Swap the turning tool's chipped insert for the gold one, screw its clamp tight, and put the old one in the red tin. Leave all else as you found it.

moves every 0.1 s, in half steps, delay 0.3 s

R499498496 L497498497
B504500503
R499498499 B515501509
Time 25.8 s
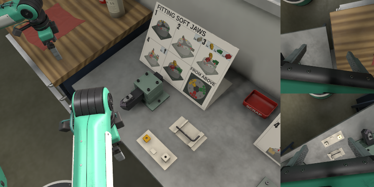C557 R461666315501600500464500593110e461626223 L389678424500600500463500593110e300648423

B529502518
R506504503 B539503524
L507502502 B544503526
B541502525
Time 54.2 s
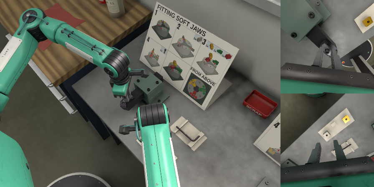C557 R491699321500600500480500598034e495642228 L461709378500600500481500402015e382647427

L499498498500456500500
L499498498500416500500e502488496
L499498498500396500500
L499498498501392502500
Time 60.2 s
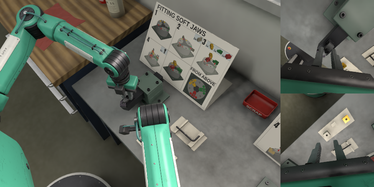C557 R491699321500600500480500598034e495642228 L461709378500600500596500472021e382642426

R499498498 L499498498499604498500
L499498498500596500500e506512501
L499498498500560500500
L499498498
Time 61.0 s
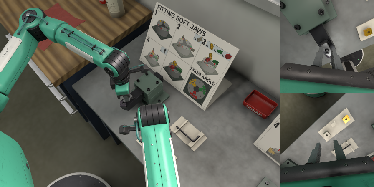C557 R491699320500600500480500598034e495642228 L461709378500600500506500400021e382646426

hold
L499498498502492499500
L499498498502458499500
L499498498500420500500e500488497
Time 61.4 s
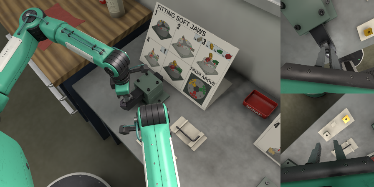C557 R491699321500600500480500598034e495642228 L461709378499600500505500400012e382646426

L498498497500402500500
L498498497500398500500
L498498497500398500500e502488496
L498498497501398502500
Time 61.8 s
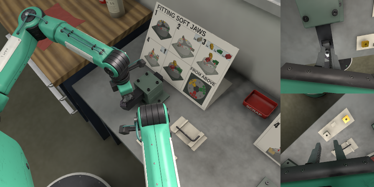C557 R491699321500600500480500598034e495642228 L461709378500600500544500410012e382645426

L498498497501400502500
L498498497500400500500e502488496
L498498497500398500500
L499498498500398500500
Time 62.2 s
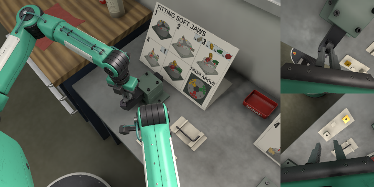C557 R491699321500600500480500598034e495642228 L461709378500600500594500466012e382642426

L499498498500398500500e505488494
L499498498501398502500
L499498498501398502500
L499498498500400500500e505488494
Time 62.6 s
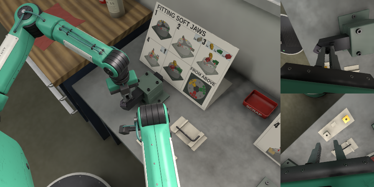C557 R491699321500600500480500598034e495642228 L461709378500600500592500540012e381640425

L499498498500400500500
L499498498500398500500e504484492
L499498498500398500500
L499498498500398500500e504482492
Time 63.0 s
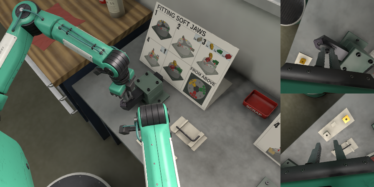C557 R491699321500600500480500598034e495642228 L461709378500600500539500592012e382636424

L499498498500398500500
L499498498500406500517
L499498498500442500500
L499498498500478500500
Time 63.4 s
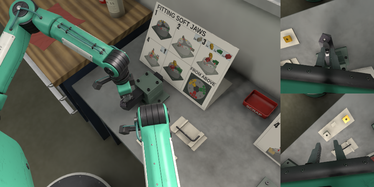C557 R491699321500600500480500598034e495642228 L461709378500600500464500593012e382632423

hold
hold
hold
L497504500e505498496
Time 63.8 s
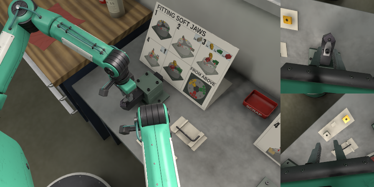C557 R491699321500600500480500598034e495642228 L461709378500600500433500574029e382631422

L497508500
L497510500
L497512500
L499512498
L499508498
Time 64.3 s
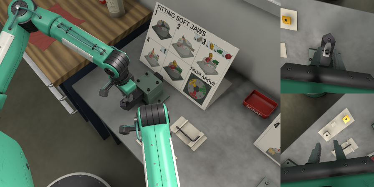C557 R491699320500600500480500598034e495642228 L461710378500600500433500575029e382630422

hold
hold
L499498498502500499471
hold
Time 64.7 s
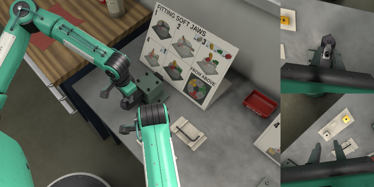C557 R491699321500600500480500598034e495642228 L461713378500600500433500575029e383632422

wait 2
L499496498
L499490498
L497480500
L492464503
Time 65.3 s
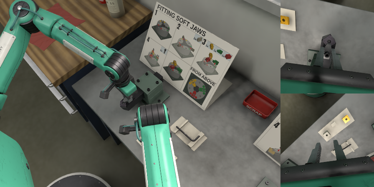C557 R491699320500600500480500598034e495642228 L461713378500600500433500575017e383632422

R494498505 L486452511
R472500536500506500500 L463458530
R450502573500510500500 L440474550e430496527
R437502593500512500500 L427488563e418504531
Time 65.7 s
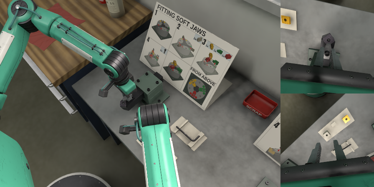C557 R491699321500600500480500598034e495642228 L461710378500600500433500575017e381630422

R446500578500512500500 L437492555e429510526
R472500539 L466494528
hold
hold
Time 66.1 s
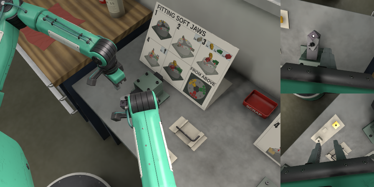C557 R483699334500600500486500599034e494641241 L450702388501600500433500575000e367629427

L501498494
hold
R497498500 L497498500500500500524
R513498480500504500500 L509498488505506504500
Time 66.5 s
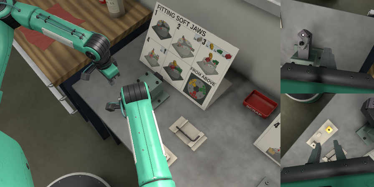C557 R480700338500600500489500599034e492641247 L446702392501600500433500575000e362630429

R533496455500510500500 L524496475513518508500
R549496435500514500500 L534496465518526511500
R551496431500516500500 L536496461520526513500
R548496434500516500500 L534496465520526513500
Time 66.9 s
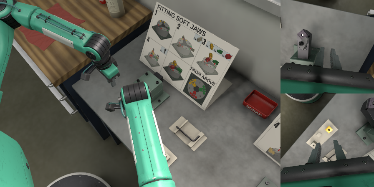C557 R480700338500600500490500600034e493641245 L446702392500600501435499576024e363629428

R546496438499514498500 L533496468520526510500e575478451
R533496455499510498500 L533496468520526510500
R513498478 L532496469518526511500
R501498494500502500500 L525506476514522509500
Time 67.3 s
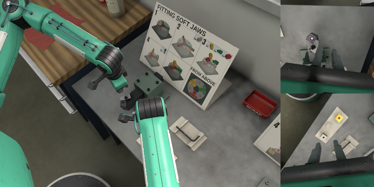C557 R491699324499600500501500600034e495642231 L454701384492598516451482585024e380625420

R498498501 L514520489509514506500
L506522498505506504500
L500510500503502500500
hold
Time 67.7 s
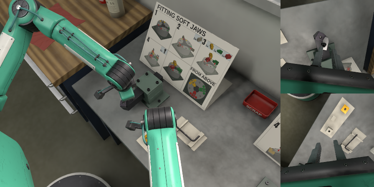C557 R496699318500600500506500600034e495643225 L461702378489594531469467589024e393622410

hold
hold
hold
hold
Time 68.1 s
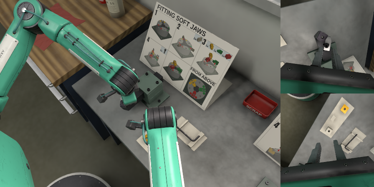C557 R496699318500600500506500600034e495643225 L462705378488593534473464589024e396623409

R496498498
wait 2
L497500500
L497510502
L496522508
L494526509
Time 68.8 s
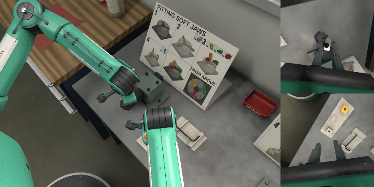C557 R496699318500600500506500600034e495642225 L462705378488593534472464589024e396623409

L496522508
L496514505e503506500
L497508502e503502498
L497502500
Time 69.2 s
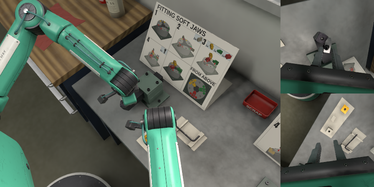C557 R496699318500600500506500600034e495642225 L461709379488593534472464589024e396625410

hold
L497498500500500500476
hold
hold
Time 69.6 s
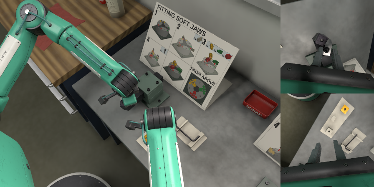C557 R496699318500600500506500600034e495643225 L461711380488593534472464589024e396626410

hold
hold
L499492498
L499482498
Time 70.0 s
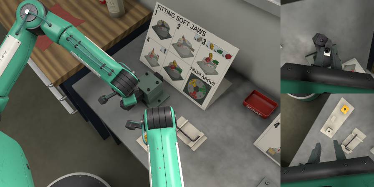C557 R496699318500600500506500600034e495643225 L461711380488593534473464589017e396626410

L497464500
R494498505e499492508 L490450507499498498500
R472498533 L466458528494490495500
R451498565 L441474547487482492500
